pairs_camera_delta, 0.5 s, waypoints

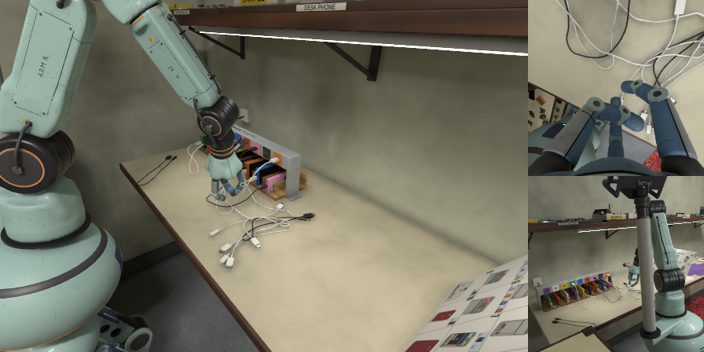R -106 45 839, -2 70 71, 52 62 -59, 27, tips 0 29 103, 15 8 147, -16 9 147. Base. Camera 536, 1 -89 -46

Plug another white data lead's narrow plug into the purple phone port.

position x=-4 y=+5 z=+3 rotation rx=-2.7 ry=-29.0 rz=-13.0 thumb thumb_x=+0 thumb_y=+1 thumb_z=+0 index index_x=+1 index_y=+0 index_z=+0 middle middle_x=+0 middle_y=+0 middle_z=+0 | base forward=+0 left=+0 turn_left=+0.0
